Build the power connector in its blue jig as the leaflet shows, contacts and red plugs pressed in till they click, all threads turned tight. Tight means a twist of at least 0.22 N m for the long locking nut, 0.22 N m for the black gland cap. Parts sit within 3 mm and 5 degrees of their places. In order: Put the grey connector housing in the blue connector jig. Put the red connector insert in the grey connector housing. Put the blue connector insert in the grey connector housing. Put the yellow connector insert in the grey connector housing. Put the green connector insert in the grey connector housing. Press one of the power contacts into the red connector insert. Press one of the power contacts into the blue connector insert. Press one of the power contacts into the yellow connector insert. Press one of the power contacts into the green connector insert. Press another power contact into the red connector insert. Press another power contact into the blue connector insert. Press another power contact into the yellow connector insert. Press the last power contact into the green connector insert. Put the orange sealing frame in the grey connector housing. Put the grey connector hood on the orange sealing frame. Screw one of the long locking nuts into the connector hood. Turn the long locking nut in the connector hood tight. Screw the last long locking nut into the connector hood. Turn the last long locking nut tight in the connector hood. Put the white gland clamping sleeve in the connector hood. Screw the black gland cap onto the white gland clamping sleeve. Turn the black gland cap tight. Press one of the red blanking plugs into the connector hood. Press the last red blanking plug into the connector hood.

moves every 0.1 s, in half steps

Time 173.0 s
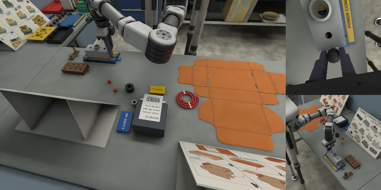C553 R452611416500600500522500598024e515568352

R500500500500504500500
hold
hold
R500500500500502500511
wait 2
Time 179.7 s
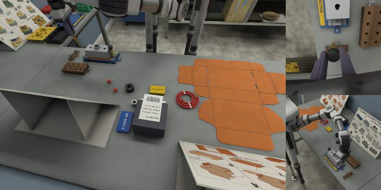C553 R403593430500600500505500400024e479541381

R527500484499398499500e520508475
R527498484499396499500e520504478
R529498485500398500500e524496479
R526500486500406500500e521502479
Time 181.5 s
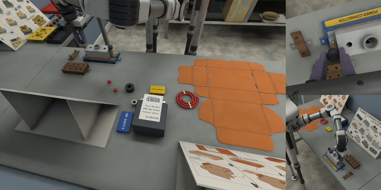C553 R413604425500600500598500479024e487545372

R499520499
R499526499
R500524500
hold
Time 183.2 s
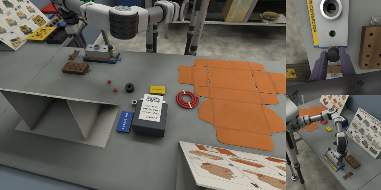C553 R413609424500600500486500401024e485555370

R499504499500628500500
R499504499500628500500
R499504499501628501500
R499502499501628501500
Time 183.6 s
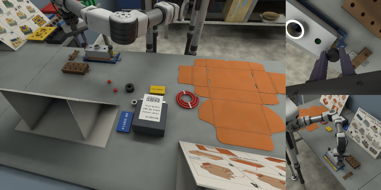C553 R413609424500600500414500448024e484559369

R499502499500628500500
R499502499500628500500
R499502499500628500500e499520499
R499502499499630501500
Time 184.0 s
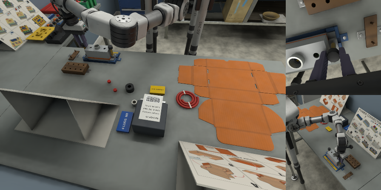C553 R413609424500600500406500534024e484563369

R499502499499628501500
R499502499500628500500
R499502499500628500500
R499502499500628500500
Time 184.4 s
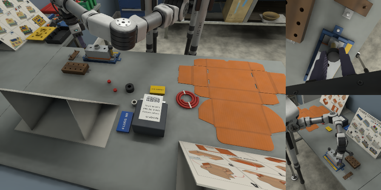C553 R413609425500600500468500595024e483565369

R499502499500624500500
R499502499500610500500
R499502499500590500511e497516500
R499502499501554501500
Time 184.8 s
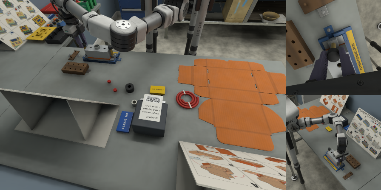C553 R413609425500600500542500591024e483567370

hold
R500502500500504500500
hold
hold
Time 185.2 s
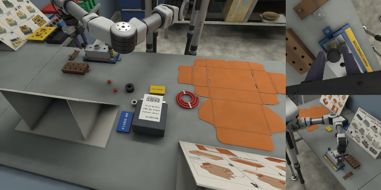C553 R413610425500600500551500586035e483568369

hold
R500500500500466500500
R500500500500430500500
R500500500500398500500
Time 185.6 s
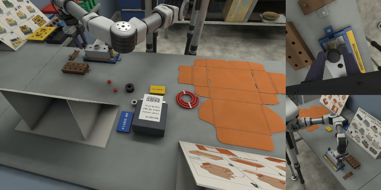C553 R413610425500600500530500595035e483567369

R500498500500384500500
R500500500500376500500
R501500499500372500500
R501500499500372500500
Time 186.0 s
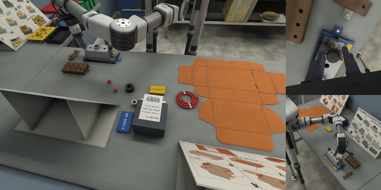C553 R413610424500600500449500586035e483565369

R500498500500372500500
R500500503501374499500e503492500
R501500501503374500500
R500500500500374500500
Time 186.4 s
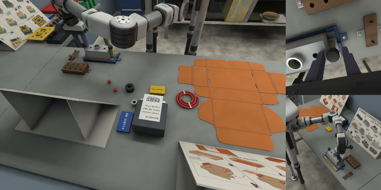C553 R413609425500600500401500514035e484562369

R500498500500372500500
R499500501500372500500e503488500
R501500499500372500500
R501500499500374500500
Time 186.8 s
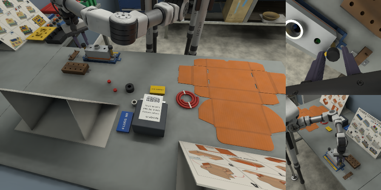C553 R413609424500600500427500432035e484559369

R500500500500374500500
R499500501500374500500
R500500500500374500500
R501500501500372500500e504482501
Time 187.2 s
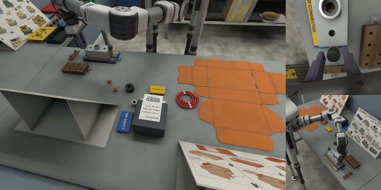C553 R413609425500600500506500400035e485555370

R500498500500372500500
R500500500500374500500
R500500500500374500500
R501500501500374500500
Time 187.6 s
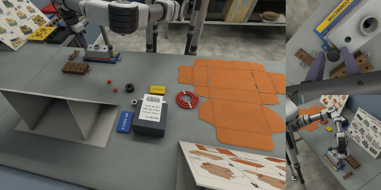C553 R413609424500600500582500442035e486550371

R500500500500376500500
R500500500500388500500e503480505
R500500500500408500465
R501500501501446499500
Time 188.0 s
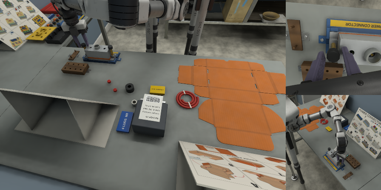C553 R413609424500600500599500516035e486546372

R500500500500478500500
R500500500500496500500
hold
R500500500
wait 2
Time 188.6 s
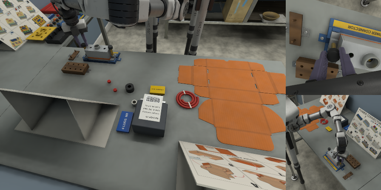C553 R413609424500600500597500526024e487545372

R500500500500534500500
R500500500500570500500
R500500500500602500500
R500500500500616500500
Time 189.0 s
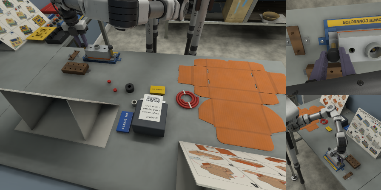C553 R413609425500600500599500485024e486547371

R500500500501624501500
R499500499501628501500
R497500500501628501500
R499500501501628501500e493532496
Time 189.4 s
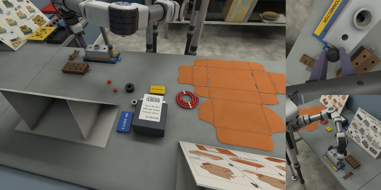C553 R413609424500600500551500414024e485552370

R499498501501626501500
R499498501501626501500
R499498501501628501500
R499498501501628501500
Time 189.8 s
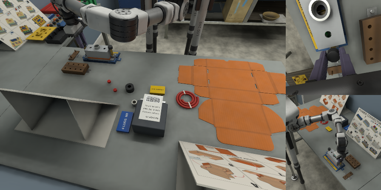C553 R413609424500600499465500406024e485557370

R499498501501628501500
R499498501501626501500
R499498501500628500500
R499498501500628500500
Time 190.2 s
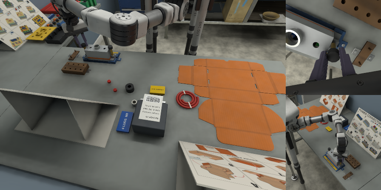C553 R413609424500600499405500468024e484560369

R499498501500628500500
R499498501500626500500e499520499
R499498501500626500500
R499498501500628500500
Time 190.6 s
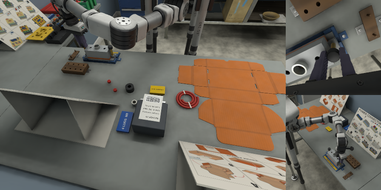C553 R413609424500600500415500553024e483564369

R499498501500628500500
R500498500500628500500
R500498500500626500500
R500498500500624500500
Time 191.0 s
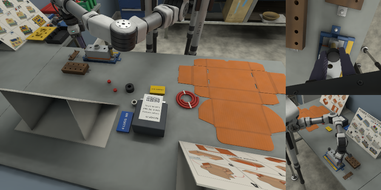C553 R413609424500600500488500599024e483566369

R500498500500612500500
R500498500500592500511
R500498500500554500500
R500498500500522500500
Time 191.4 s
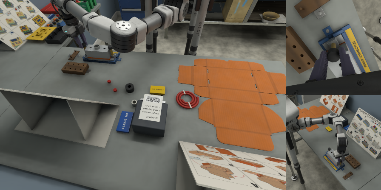C553 R413609425500600500549500587024e483567369

hold
hold
hold
R500500500500466500500e501502499
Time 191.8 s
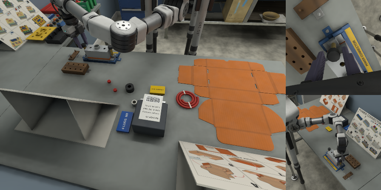C553 R413609424500600500550500587035e483567369

R500500500500430500500
R500500500500400500500
R500500500500384500500e500496500
R500500500500376500500
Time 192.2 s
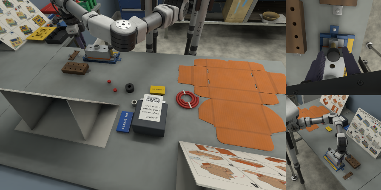C553 R413609424500600500480500598035e483566369

R501502501500374500500
R500502500500372500500
R500500500501372499500
R500498500501374499500
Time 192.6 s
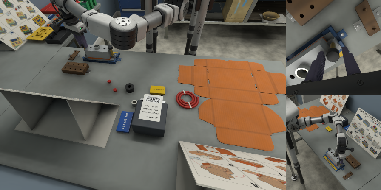C553 R413609425500600500411500546035e483564369

R500500500500374500500
R500500500500372500500e504490498
R500500500500372500500
R500500500500374500500
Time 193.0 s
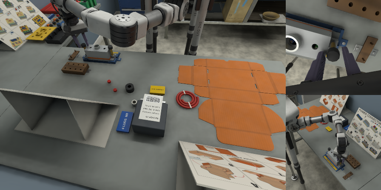C553 R413609424500600500408500460035e484561369

R500500500500374500500
R501500501500374500500
R501500501500372500500
R500500500500372500500e503490500
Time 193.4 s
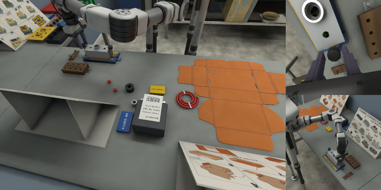C553 R413609425500600500473500404035e484557370

R500500500500374500500
R500500500500374500500
R500500500500374500500
R500500500500372500500
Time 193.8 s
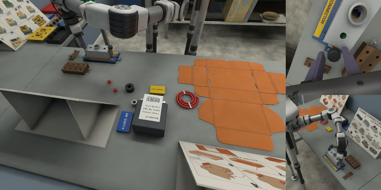C553 R413609425500600500558500418035e485554370

R500500500500372500500
R501500501500374500500
R500500500500376500500
R500500500500390500500
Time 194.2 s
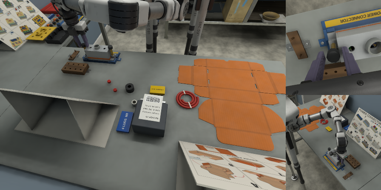C553 R413609424500600500600500492035e486548371

R500500500500410500465
R501500501500446500500
hold
hold
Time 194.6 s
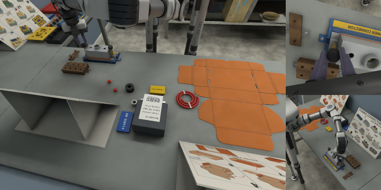C553 R413609425500600500597500524024e487545372

hold
hold
R500500500500532500500
R500500500500568500500
R499500499500600500500
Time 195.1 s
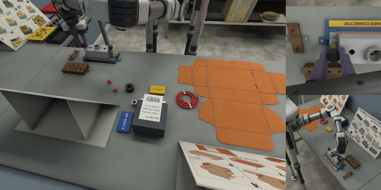C553 R413609425500600500600500494024e486547371

R499500499500616500500e493536493
R499500499500626500500
R500500500500628500500
R499500499500628500500
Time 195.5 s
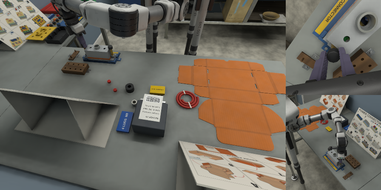C553 R413609424500600500560500420024e485553370

R497500500500626500500
R497500500500626500500
R497500500501628501500
R497500500501628501500
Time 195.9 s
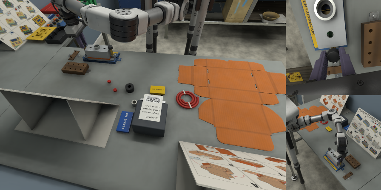C553 R413609424500600500475500403024e485557369

R497500503501628501500
R497500503501626501500
R497500503501626501500
R497500503501628501500
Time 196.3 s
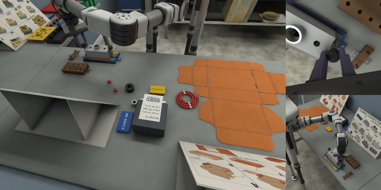C553 R413609424500600500409500458024e484560369

R497500503501628501500e494524500
R499500504501628501500
R499500504501628501500
R500500503501628501500
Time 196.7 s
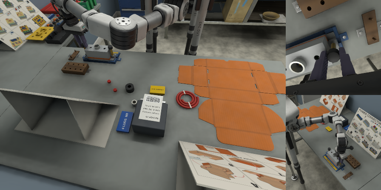C553 R413610424500600500410500544024e483564369

R499500501500626500500
R499500501500626500500
R500500500500628500500
R500500500500628500500
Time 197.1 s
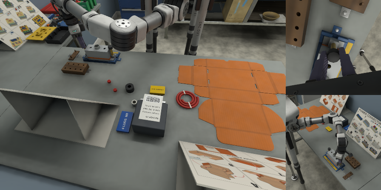C553 R413610425500600500478500598024e483565369

R500500500500624500500e497518500
R500500500500610500500
R500500500500590500511
R501500499500554500500
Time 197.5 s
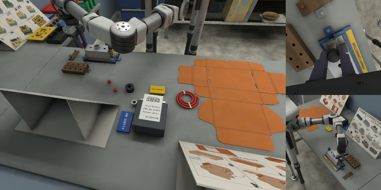C553 R413610425500600500547500588024e483568369

R501500499500522500500
hold
hold
hold
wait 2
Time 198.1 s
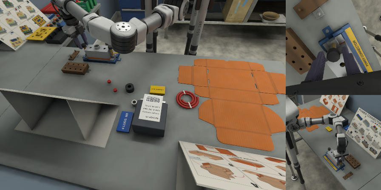C553 R413610424500600500551500586035e483568369

R500500500500468500500
R500500500500434500500
R500498500500402500500
R500498500500386500500
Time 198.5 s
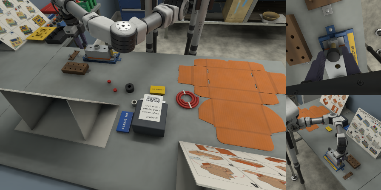C553 R413610424500600500514500599035e483567369

R500500500500376500500
R500502500500374500500
R500500500500372500500e504494498
R500500500501372501500
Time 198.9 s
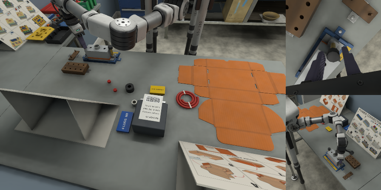C553 R413610424500600499433501574035e483564369

R500500500501374501500
R500500500501374499500
R500500500501374499500
R500500500500372500500e499494501
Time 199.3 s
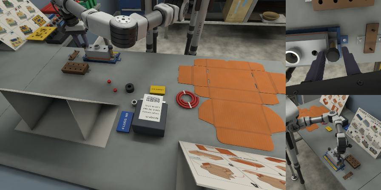C553 R413610424500600500400500495035e484562369

R500500500500372500500
R500500503500374500500
R500500500500374500500
R500500500500372500500
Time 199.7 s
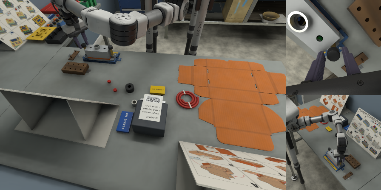C553 R413610425500600500441500419035e484560369

R500500500500372500500
R501500501500374500500
R500500500500374500500
R500500500500372500500
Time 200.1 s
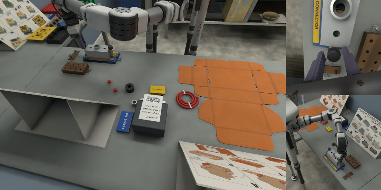C553 R413610424500600500526500403035e485555370

R500500500500372500500
R500500500500374500500
R500500500500374500500e503484503
R500500500500376500500
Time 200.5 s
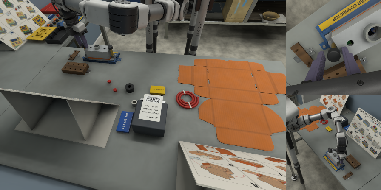C553 R413609424500600500591500460035e486551371

R500502500500390500500
R501500501500412500465
R501500501500448500500
R500500500
